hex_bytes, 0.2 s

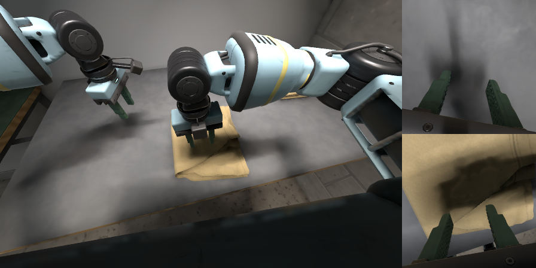R 2 348 225, 12 99 1, 98 -12 16, 46. L -237 324 333, 2 100 7, -7 7 -100, 49. Base. Head -9 54. Camera 1240, 0 81 58, 100 0 0

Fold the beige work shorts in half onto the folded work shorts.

7DC74082E7EB8007E49468A97BF8518108379A08DA800800800800800
